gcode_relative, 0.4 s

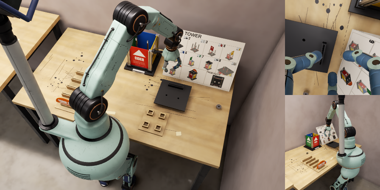R 469 -223 170, 1 1 -100, 96 -29 0, 44, tips 0 -30 147, 26 15 147, -26 15 147. Base. Camera -462 -406 1252, 53 20 -82, 33 -95 -2

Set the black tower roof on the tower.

G91 G1 X-12.1 Y-48.4 Z-72.4 A0.2 B0.1 C14.2 S43.2
